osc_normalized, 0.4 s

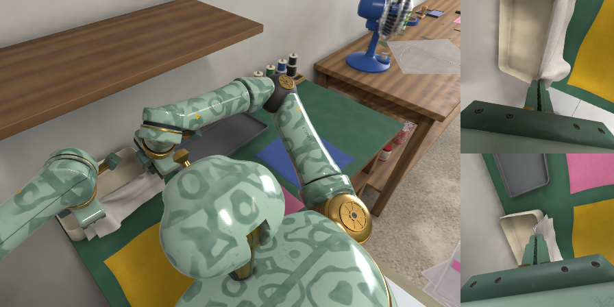R 563 -64 944, 45 0 -89, -89 0 -45, 3. L 560 114 942, 46 0 -89, -89 1 -46, 3. Base. Camera 59 143 1480, 53 -49 -69, -68 -73 0

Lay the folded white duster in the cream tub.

[0.201, 0.044, -0.064, -0.010, 0.025, 0.014, 0.93, 0.202, 0.040, -0.061, -0.003, 0.025, 0.013, 0.93, 0.000, 0.000, 0.000]
